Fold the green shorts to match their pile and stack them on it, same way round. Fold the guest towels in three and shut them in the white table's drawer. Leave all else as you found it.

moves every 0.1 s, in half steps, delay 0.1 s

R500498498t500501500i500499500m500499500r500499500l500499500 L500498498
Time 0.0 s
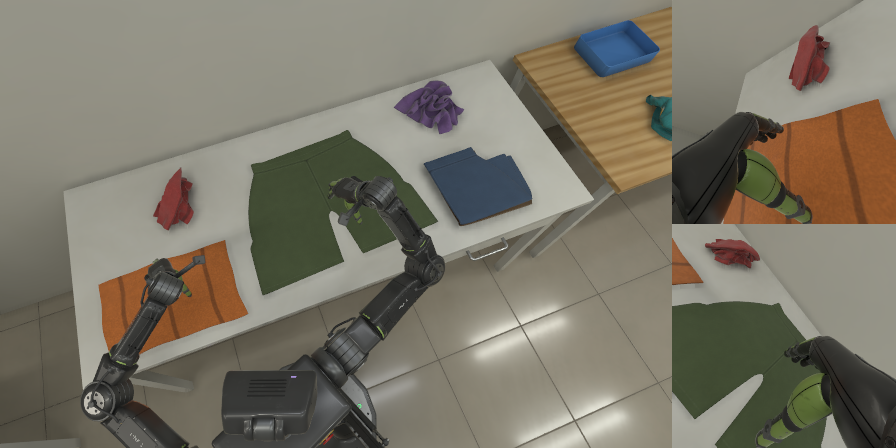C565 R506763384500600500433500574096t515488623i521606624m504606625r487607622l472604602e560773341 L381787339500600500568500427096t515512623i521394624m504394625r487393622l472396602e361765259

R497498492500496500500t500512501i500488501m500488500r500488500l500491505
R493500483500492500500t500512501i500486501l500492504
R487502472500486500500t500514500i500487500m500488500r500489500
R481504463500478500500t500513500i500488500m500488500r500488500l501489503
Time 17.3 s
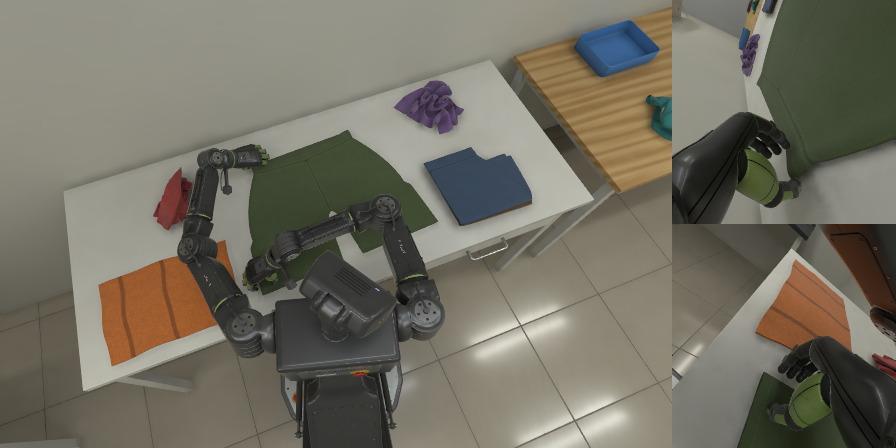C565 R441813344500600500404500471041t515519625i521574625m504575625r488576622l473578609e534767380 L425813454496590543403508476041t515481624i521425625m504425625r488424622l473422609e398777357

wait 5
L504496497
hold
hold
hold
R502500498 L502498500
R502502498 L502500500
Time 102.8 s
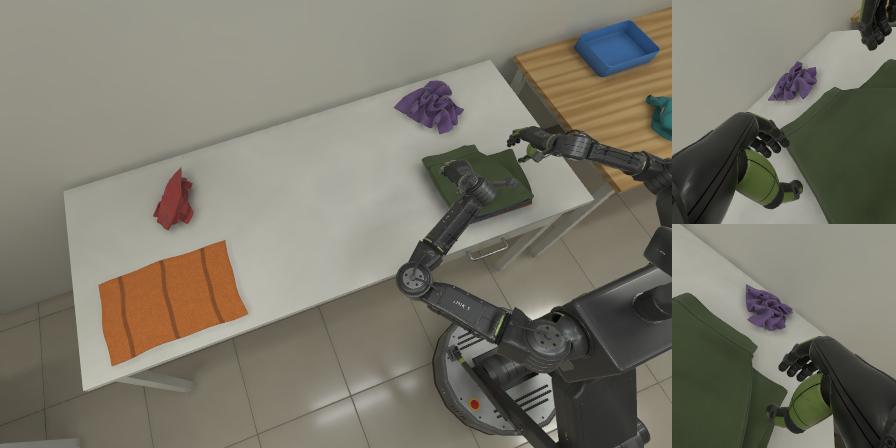C565 R648782446490599511463486592047t515516624i521578625m504578625r487578622l473580609e736757400 L593782416501599514516514402047t515484624i521422625m504422625r487422622l472420610e550758326

R493496520489504496500 L488496510487502496500
R498496509495502497500
hold
hold
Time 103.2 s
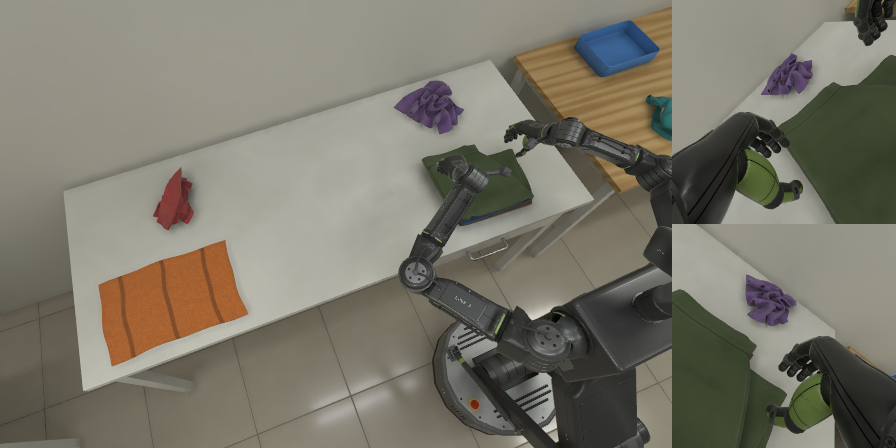C565 R646782450493600503465495593047t515516624i521578625m504578625r487578622l473580609e730755402 L591782418504600506514506401047t515484624i521422625m504422625r487422622l472420610e552756329

L500500498
hold
hold
B502499500
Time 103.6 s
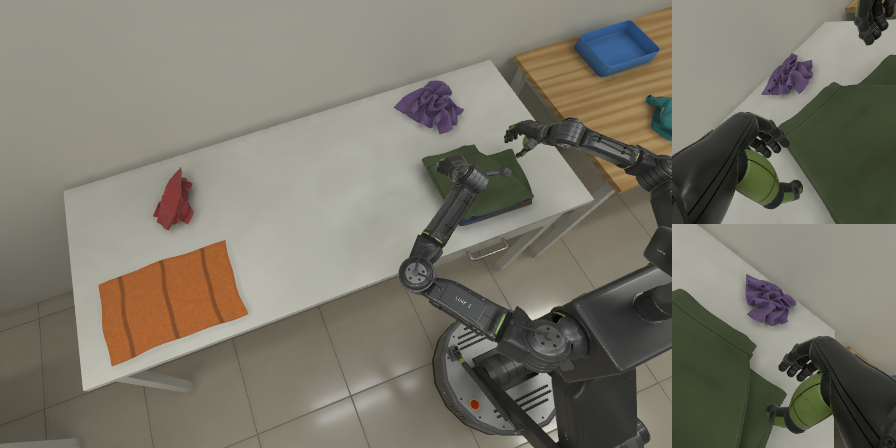C565 R646782450493600503465495593047t515516624i521578625m504578625r487578622l473580609e730755402 L591782418503600507514506401047t515484624i521422625m504422625r487422622l472420610e552756329

B510497499
B520493498
B530489498
B539486498
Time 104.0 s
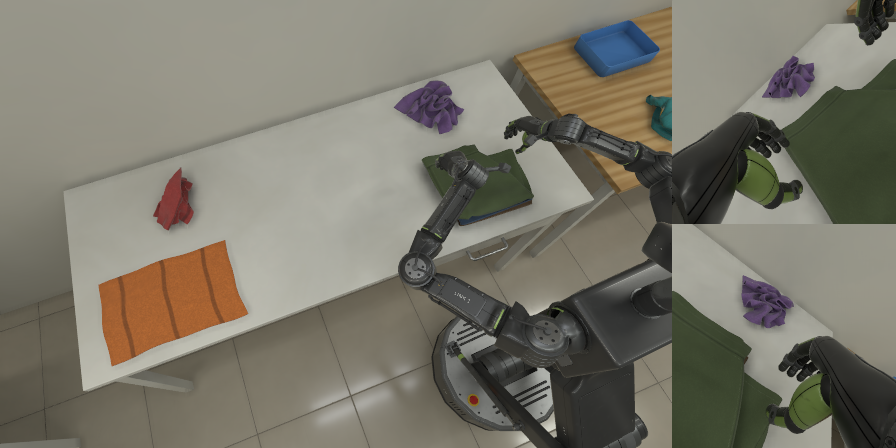C565 R647782455493600504465494594047t515516624i521578625m504578625r487578622l473580609e730755406 L591782424503600507514507401047t515484624i521422625m504422625r487422622l472420610e552756334

B546484497
B551482496
B554481496
B554481497
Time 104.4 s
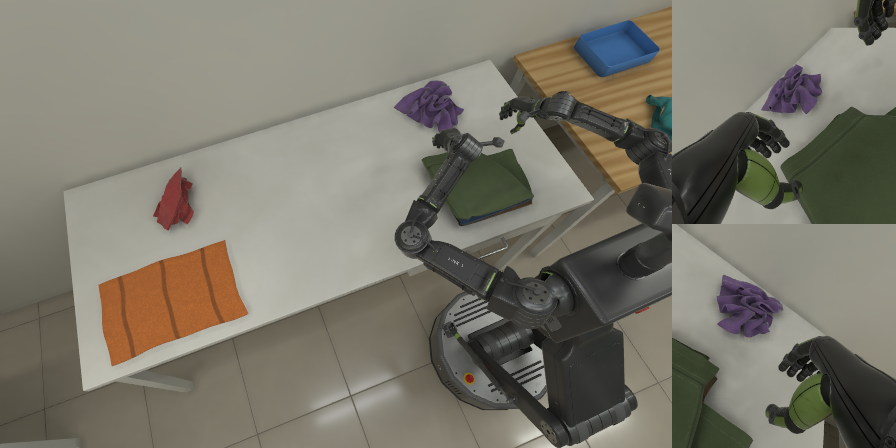C565 R647782477494600503466495594047t515516624i521578625m504578625r487578622l473580609e730755425 L591782447503600507513506401047t515484624i521422625m504422625r487422622l472420610e551756355

B552481497
B548483497
B542485497
B534488498
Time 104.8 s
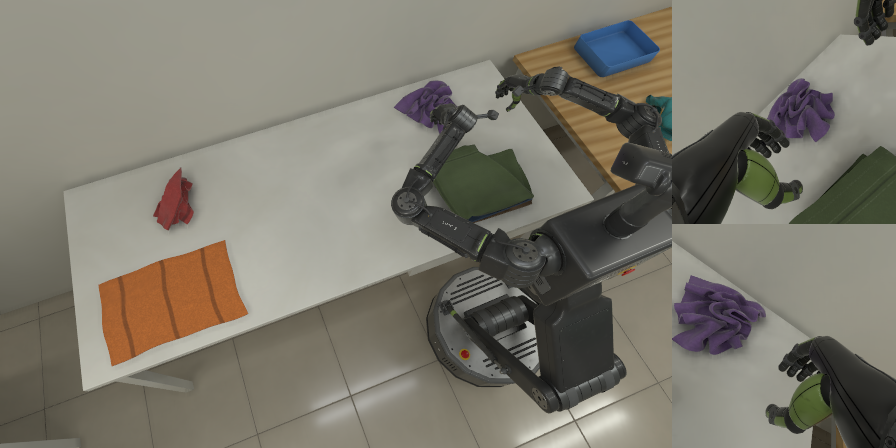C565 R648783501493600503467495594047t515516624i521578625m504578625r487578622l473580609e730755448 L592782471503600506512506401047t515484624i521422625m504422625r487422622l472420610e551756379

B525491498
B514495499
hold
hold
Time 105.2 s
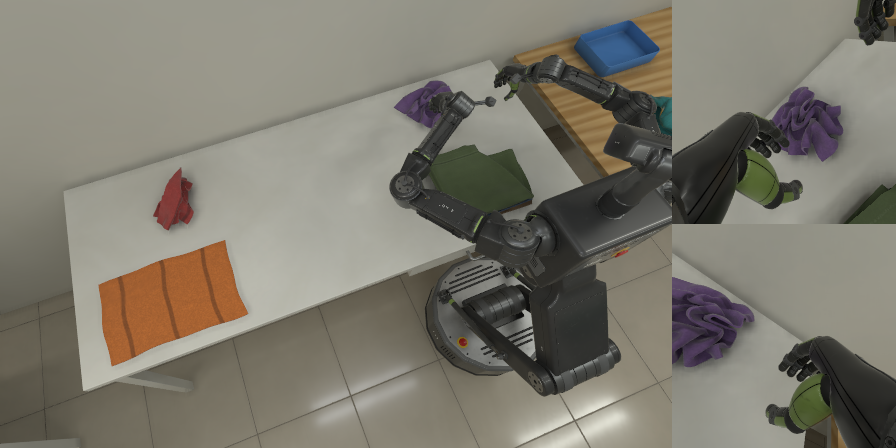C565 R648783511493600503467495594047t515516624i521578625m504578625r487578622l473580609e731755460 L592782481503600506512506401047t515484624i521422625m504422625r487422622l472420610e550756392

hold
hold
hold
hold
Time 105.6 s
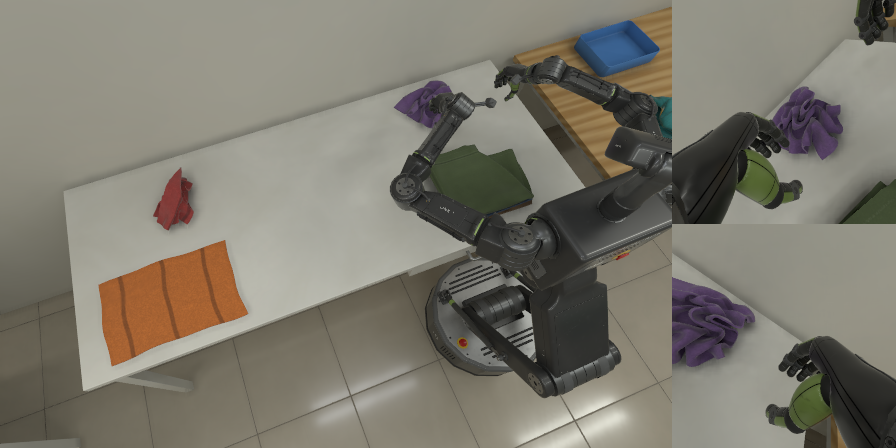C565 R648782510493600503467495594047t515516624i521578625m504578625r487578622l473580609e731755460 L592782480503600507512506401047t515484624i521422625m504422625r487422622l472420610e550756392

hold
hold
hold
hold
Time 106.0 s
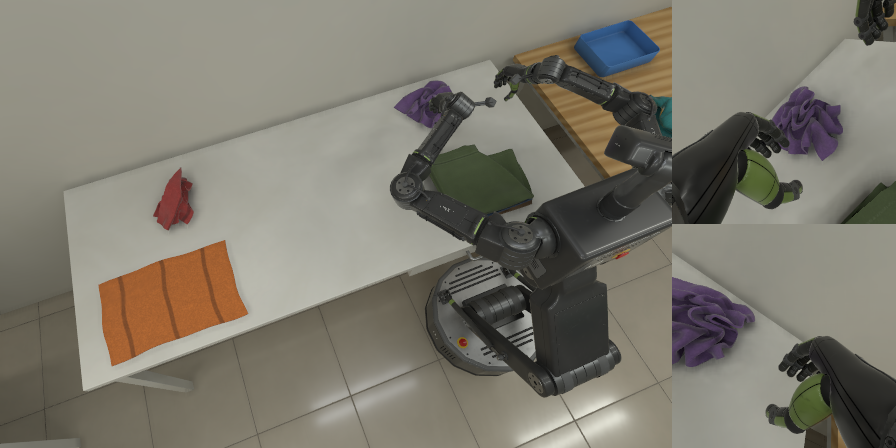C565 R648782510493600503467495594047t515516624i521578625m504578625r487578622l473580609e730755460 L592782480503600507512506401047t515484624i521422625m504422625r487422622l472420610e551756392

R504498499 L502498500
R510498500 L509498502500502500500 B500501503
R520498500500502500500 L519498505 B501503506
R531498500500504500500 L528498507500504500500 B502504510
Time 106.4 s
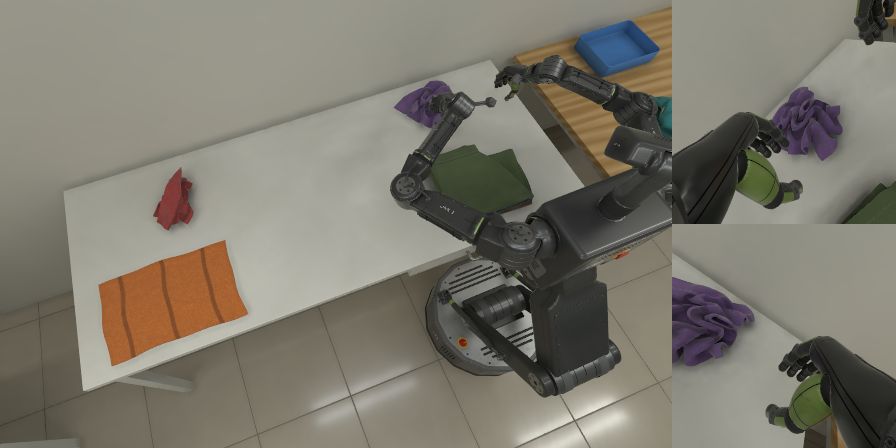C565 R649782510493600503467495594047t515516624i521578625m504578625r487578622l473580609e731755460 L592782480503600506512506401047t515484624i521422625m504422625r487422622l472420610e551756392

R541498501500506500500 L535498512500506500500 B502506513
R549498503500508500500 L542498517500506500500 B502507516
R555496502500508500500 L550498517500508500500 B502508518
R562496503500508500500 L554498518502508500500 B503509520
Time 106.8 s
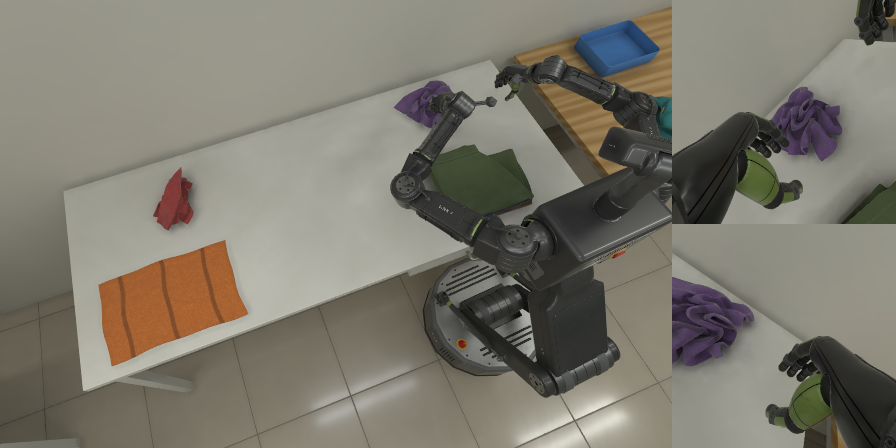C565 R649782510493600503468495595047t515516624i521578625m504578625r487578622l473580609e731755460 L593782481503600506512506401047t515484624i521422625m504422625r487422622l472420610e551756392

R566498504500508500500 L557496520502508500500 B503510521
R568498504500508498500 L557498520500508500500 B503510522
R568496504500508498500 L559498520500508500500 B503509522
R568496504500510500500 L559498520502508500500e533490535 B503509522
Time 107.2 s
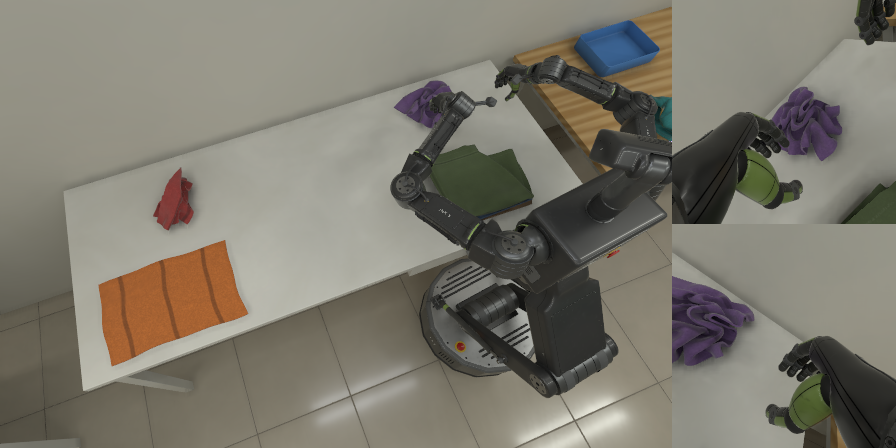C565 R649782510494600503467495594047t515516624i521578625m504578625r487578622l473580609e731755461 L593782480503600506512506401047t515484624i521422625m504422625r487422622l472420610e551756392

R564498502500508500500e549490481 L557498520502508500500e532492533 B503509521
R558498504500508500500 L550496517500508500500 B503509519
R549496503500506500500 L543498514500508500500 B503507517
R541498501500506500500 L537498512500506500500 B502506514
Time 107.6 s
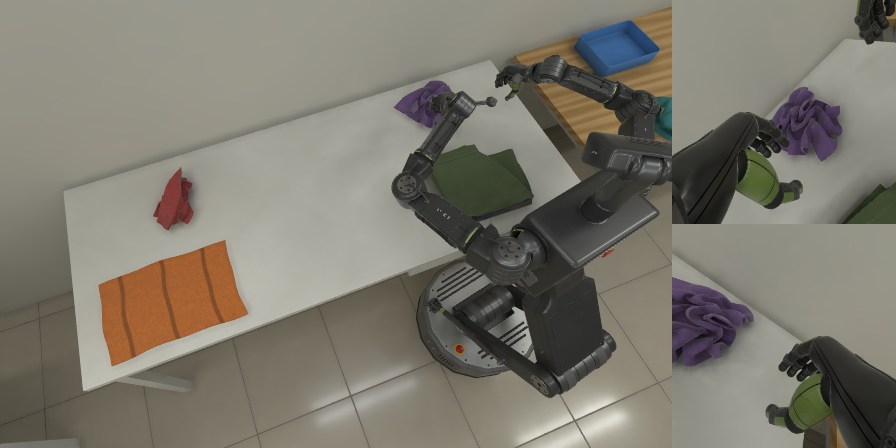C565 R649782510493600503468495594047t515516624i521578625m504578625r487578622l473580609e732754460 L593782481503600506512506401047t515484624i521422625m504422625r487422622l472420610e551755392

R533496500 L528498509502504500500 B501505511
R524496500 L521496504 B501504508
R512496498500502498500 L508498501500502500500
L502498500
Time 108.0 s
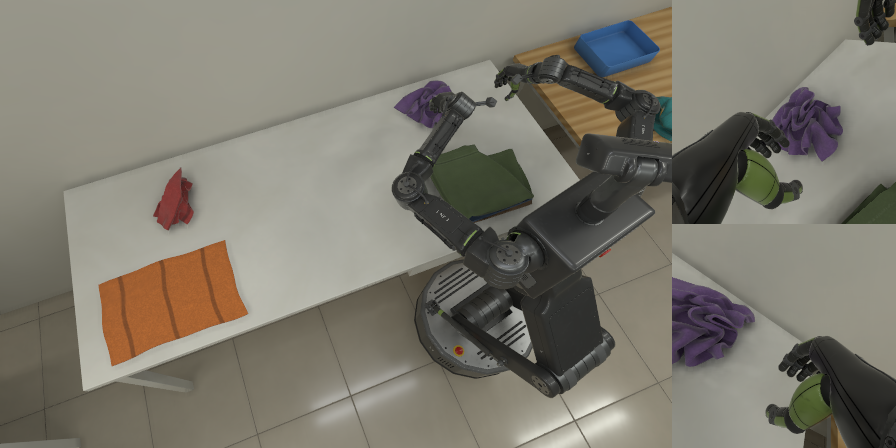C565 R648782510493600503467494594047t515516624i521578625m504578625r487578622l473580609e731753460 L592782480503600507512506401047t515484624i521422625m504422625r487422622l473420610e552755391

hold
hold
hold
hold
R498498498502494500500t500505500i500495500m500495500r500495500l500494500 L500498498t500499500r500502500l500502500
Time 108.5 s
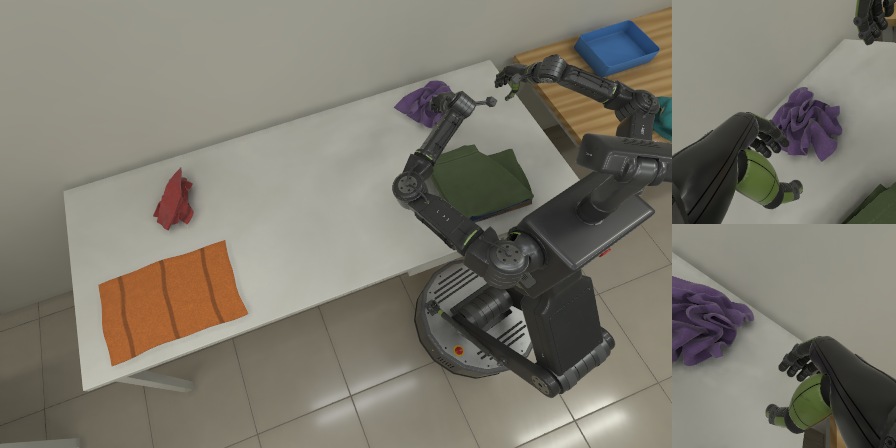C565 R649782510494600503468495594047t515516624i521578625m504578625r487578622l473580609e731753460 L593782481503600506511506401047t515484624i521422625m504422625r487422622l472420610e552755391

R498498498504488501500 Lt500492499i500504500m500502500
R500498498507480503500t500505500i500495500m500495500r500495500l500494500 Lt500498500i500503500m500503500
R498498498509472502500t500504500i500495500m500495500r500495500l500496500 L502498498500500502500t501490498i500505499m500503499
R496498499511468502500t500503500i500496500m500495500r500496500l500497500 L500500500t500502500i500499500m500501500
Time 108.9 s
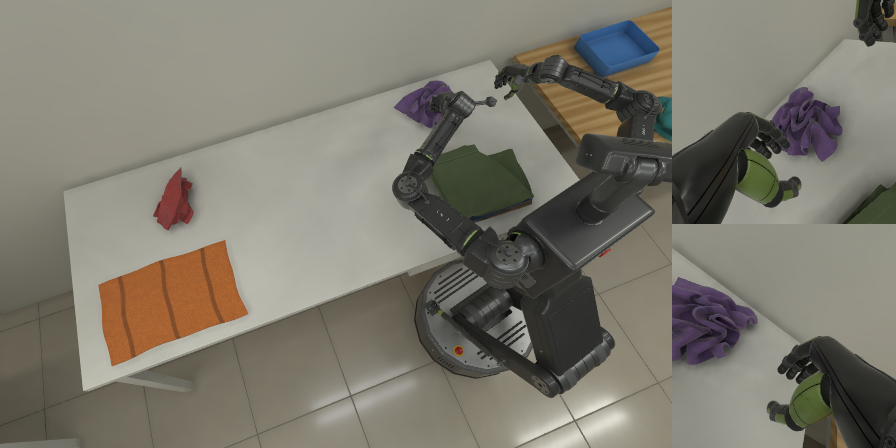C565 R648782510493600505460492591037t515521624i521573625m504573625r487573622l472574609e733753459 L593782481503600506511506401040t515479624i521425625m504424625r487424622l472422610e552755391

R494498499513466502500t500503500r500497500 L500500500i500499500
R494500499513466502500t501509498i500496499 L500500500498500500500
R494502499513466504500t500502500i500499500 L500500500
R494502499511464504500t501509498i500495499m500497499 L500500502500500502500
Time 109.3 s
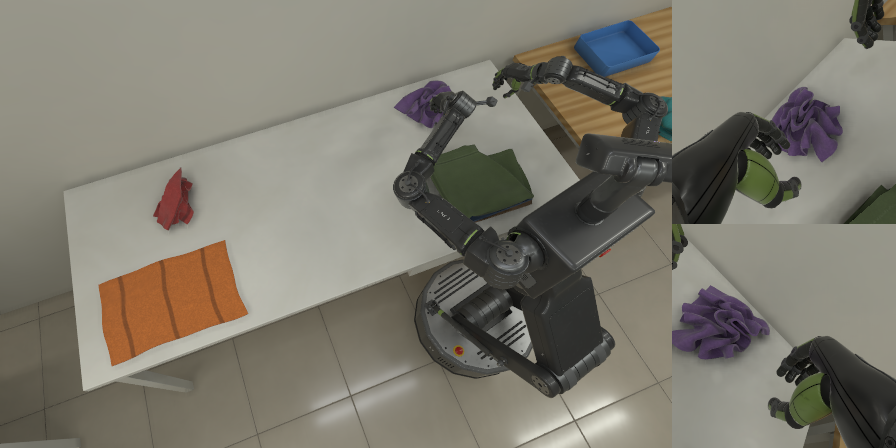C565 R647783511490599511438485577027t515526624i521568625m504568625r487569622l472571609e736753457 L593783481502600506511505401040t515480624i521425625m504425625r487424622l472422610e553755392

R494502499511464502500t500498501i500501501m499500500 L500502502
R490502500511466502500t499496501m500501501 L500502502
R489504498511466504500m500502501 L500502500
R489504498513464504500i500501500 L500502500498500502500
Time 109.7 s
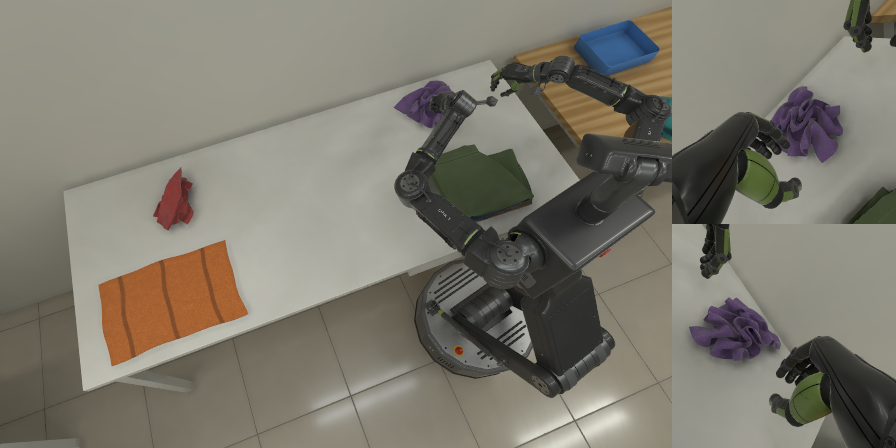C565 R645784512485598515421479557025t515528624i521567625m504568625r487569622l472571609e738754455 L593784482502600506511505401041t515481624i521425625m504425625r487424622l472422610e553755392

R492504499513466502500 L500502502
R489506498513466502500 L500502502
R489508498511466502500 L500504502
R487506498513464502500 L500504502
